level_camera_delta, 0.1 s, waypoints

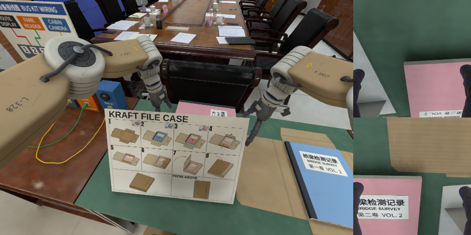R 283 468 390, -18 98 4, -23 0 -97, 126, tips 0 -75 146, 0 73 147. L -48 471 457, 22 97 -5, 23 0 97, 126, tips 0 74 147, 0 -74 147. Base. Head 13 46. Camera 565, 0 72 69, 100 0 0

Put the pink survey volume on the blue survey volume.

R501520499500500500500t500500500i500500500 L502519499t500499500i500499500 B500501500 E495498
